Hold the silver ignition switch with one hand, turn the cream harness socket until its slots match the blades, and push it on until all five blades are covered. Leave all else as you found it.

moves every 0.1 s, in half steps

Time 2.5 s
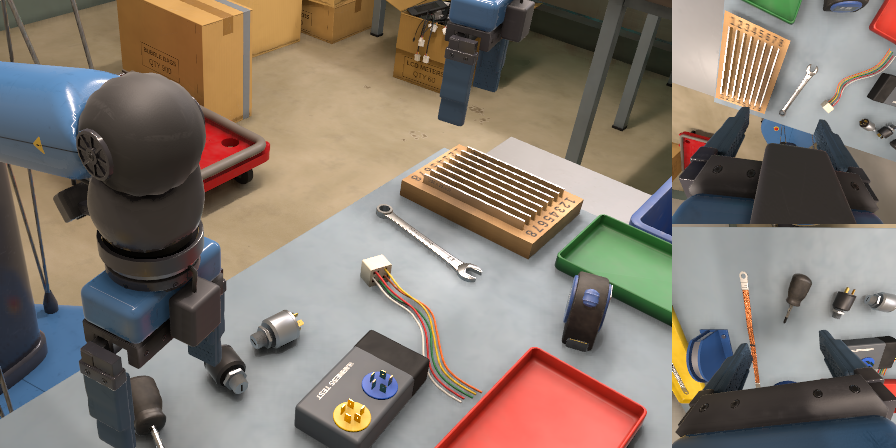C536 R476625355500600500549500587094e415580405 L545604450500600500451500413094e482569493

R500500500500500500497 L500500500500500500494
R501500503500504500500 L497502497498502499500
R501500507502508501494 L492506492497504497488
R504500515506516501500 L485512485496508494500
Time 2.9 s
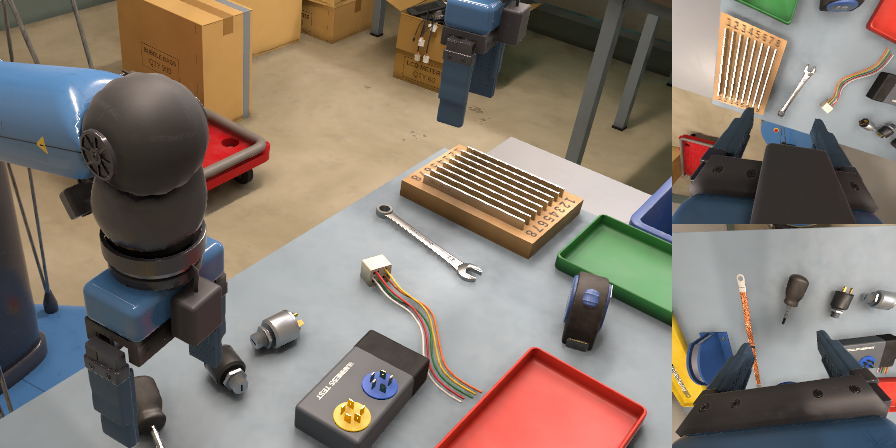C536 R476625356500600501553499585088e415580405 L544605448502600499449500414082e481570493

R505500522509524500497 L479520478492512492494
R506500525511530500500 L475526472489516491500
R507500527510532502496 L474526469488516488494
R509500528510532502500 L474528471488516488500
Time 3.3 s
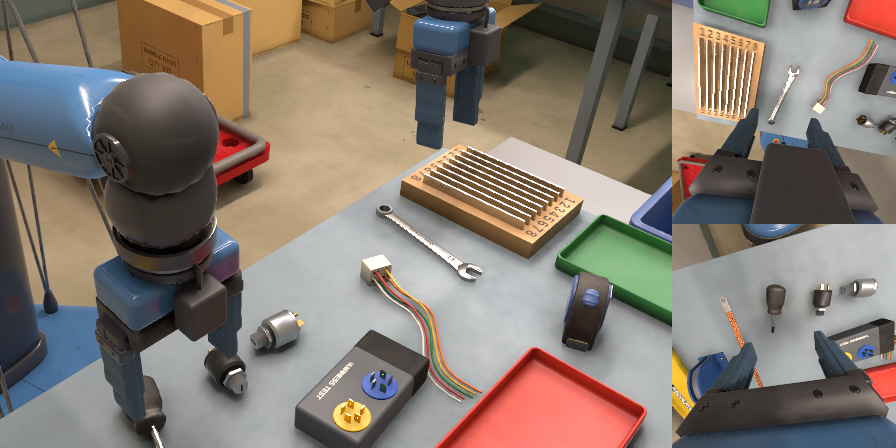C536 R478625361500600509571494570081e415579405 L539611442509599490439497421070e474575495

R509500528511532500497 L474528471488518488494
R510500526511534500500 L474528471488518488500
R510502526511534500497 L474530471490516489494
R510502526511534500500 L474530471490516489500
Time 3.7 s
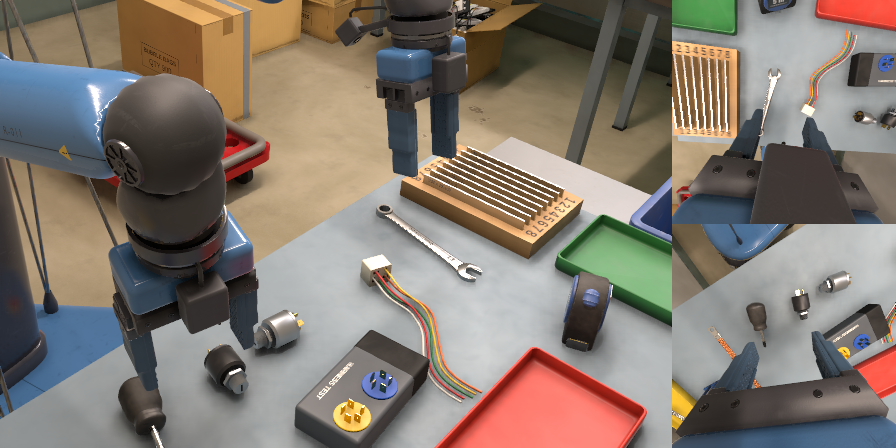C536 R480626367503599516587489548075e416579406 L533618436516597480429497430058e466580498

R508502526511534500497 L475530472487516490494
R507502527513532501500 L475530472487518490500
R509502528513532501497 L475532472488518488494
R510502526511534500500 L477532472488516488500
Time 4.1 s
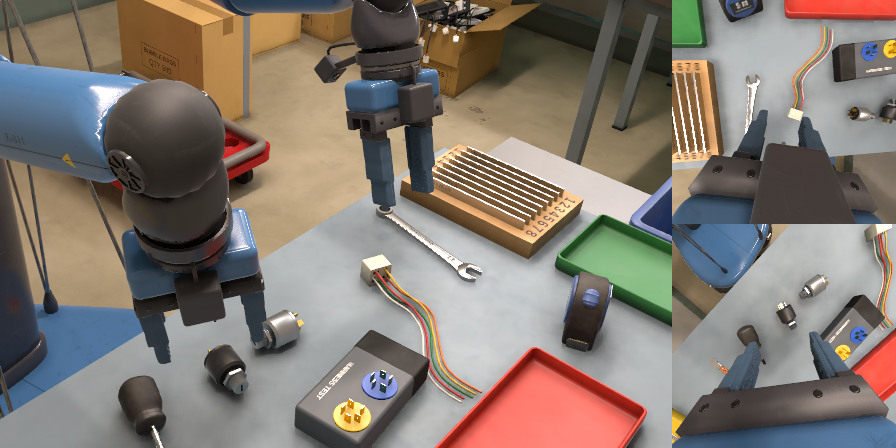C536 R482626373508597524596487523069e415580407 L527625429520593469420497440046e459583502

R510502526511534500497 L478534475488516488500
R510504526511532500500 L479534478490516489500
R510504526511532500497 L480536480490516489500
R511504525511532500500 L487530485491514491500
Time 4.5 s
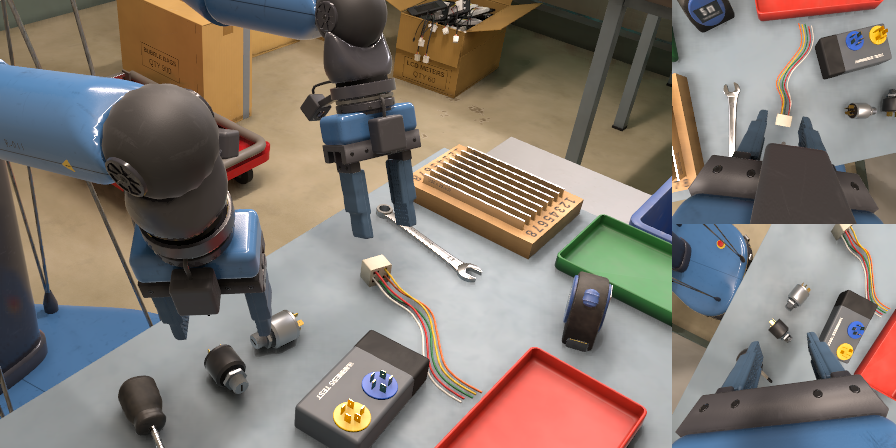C536 R485627379514595529599487497063e413581409 L523633424523588459413500451046e454585505

R511504525511534500496 L494524493494508495500
R511504525511534500500 L499512497495504496500
R511506525511532500497 L500504500498502499500
R511506525511532500500 L500500500
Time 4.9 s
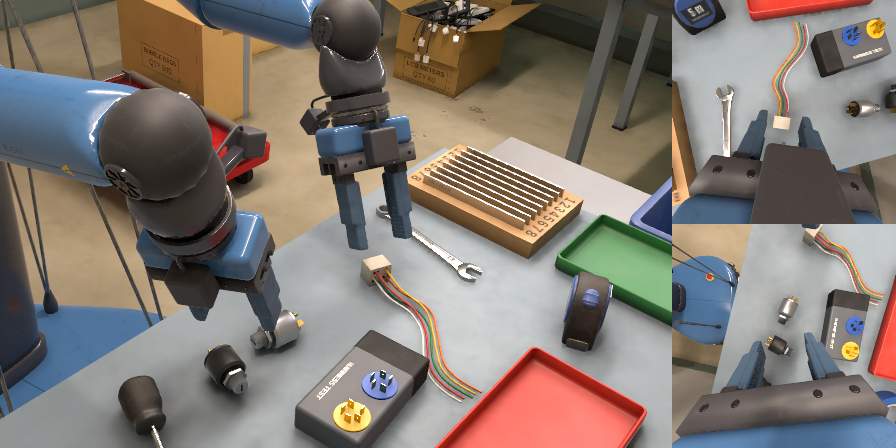C536 R487628385521592532595488470056e410583411 L523635423523586456412500453046e453586507

R511506525511534500497
R511508525511534500500
R510508522511532500497
R510510522511532500500
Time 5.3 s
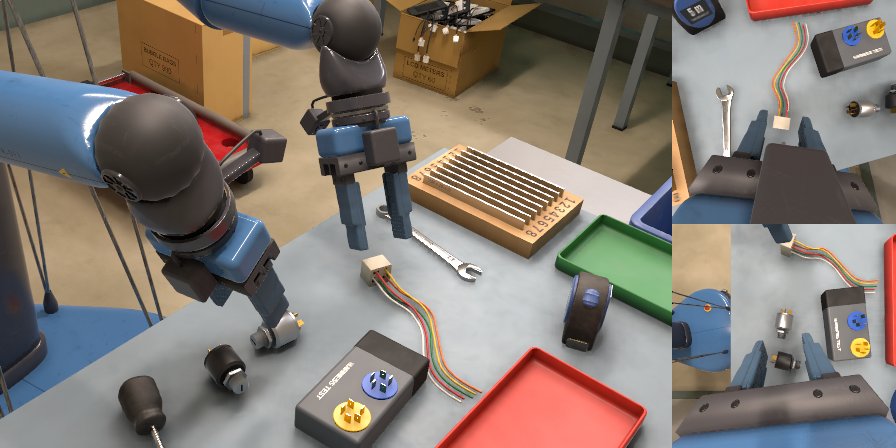C536 R490630390529590533584493446050e407585414 L523635423523587456412500453046e453586507

R508512521511534500500
R508514517511532500500
R507516514510530502500
R507516510508526501500
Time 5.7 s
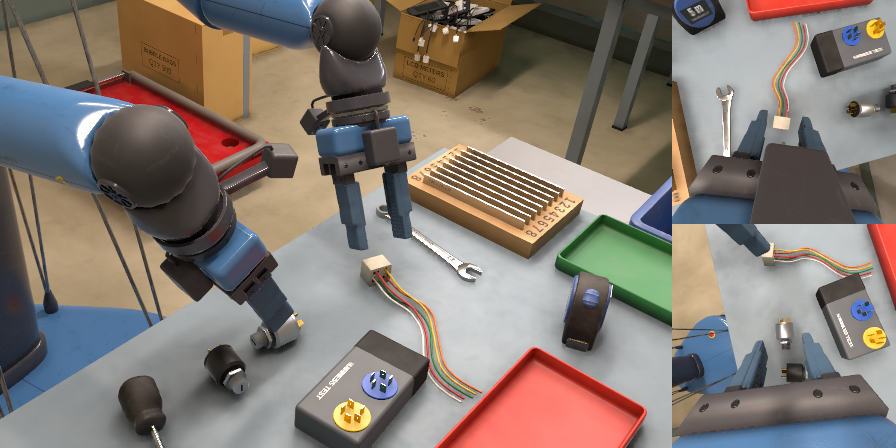C536 R492634393536587532568499427050e404586417 L522635423523587456412500453046e453586507

R502514505506518501500
hold
R500500500501502498500
hold
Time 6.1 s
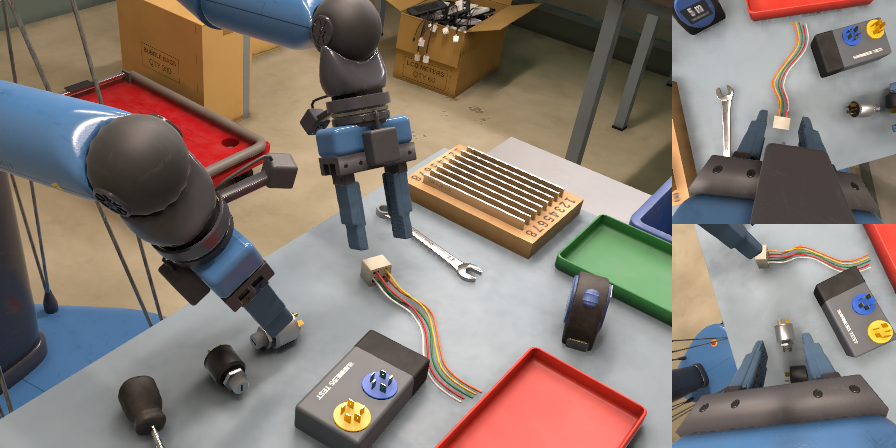C536 R492635394539586532564500423050e402587418 L523635423523587456412500453046e453586507

R500500500
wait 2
R502502501 L500502500
R505512504 L502512496
R508522506499500502500 L503522493
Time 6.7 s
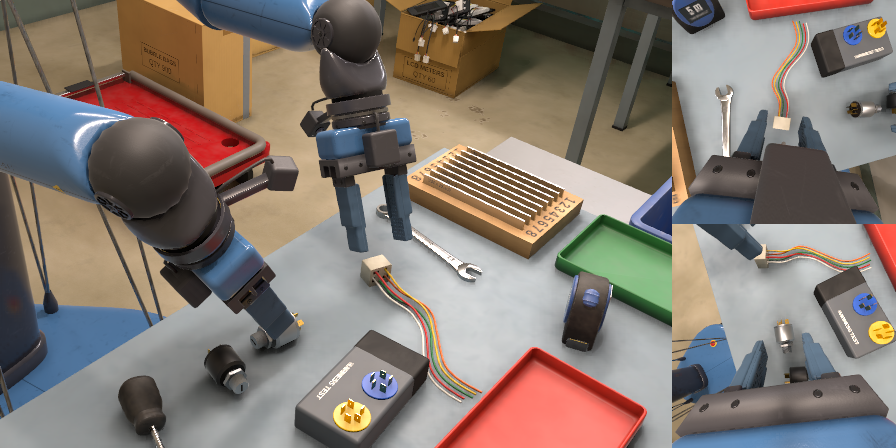C536 R493636394539586532564500423050e402587418 L523636423523587456412500453046e453586506

R510530507 L506530492500498500500
R510534507 L506536492
R506532505 L503532493
R503526503 L502524496
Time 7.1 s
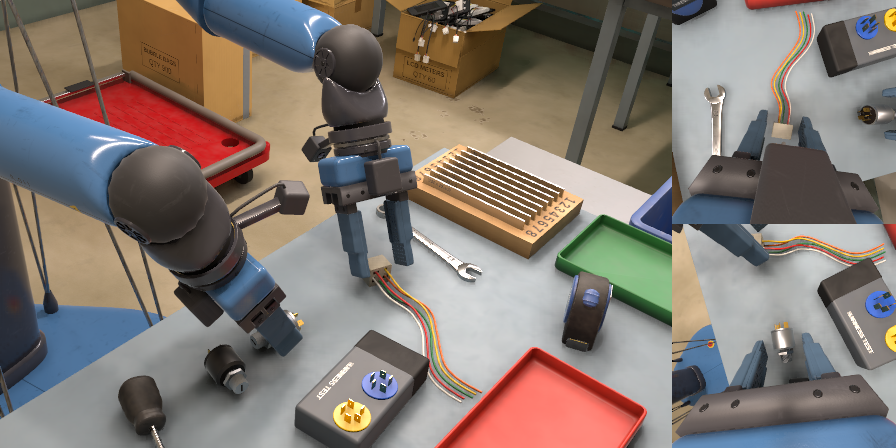C536 R495644395538587532564500423050e404586418 L524644421524587456412500452046e455585505

R501518503 L500516500
R499510502 L500510500
hold
R500500500
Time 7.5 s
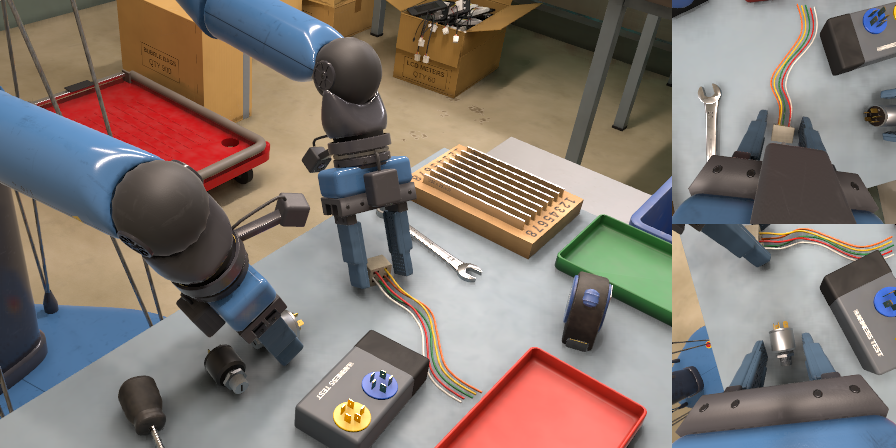C536 R495646396538587532564500423050e404586418 L524646421524587456412500452046e455585504

R500500500500500500460 L500498500500500500460
R500500500500500500460 L500500500500500500460
R500498500500500500460 L500500500500500500460
hold
R500500500500500500464 L499498502500500500464
